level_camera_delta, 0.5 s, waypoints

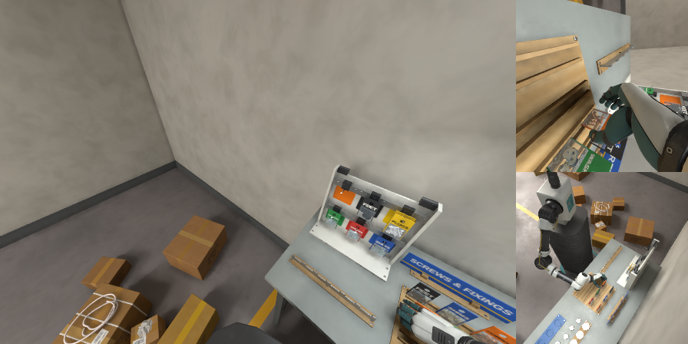R 499 703 154, 43 77 48, -85 17 49, 58, tips 15 10 124, 21 83 125, 4 84 125, -12 84 122, -28 86 110. Base. Camera 751, 0 60 80, 100 0 0

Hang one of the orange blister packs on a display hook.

R508515510500500500487t500506500i500494500m500493500r500493500l501490499 B500500500
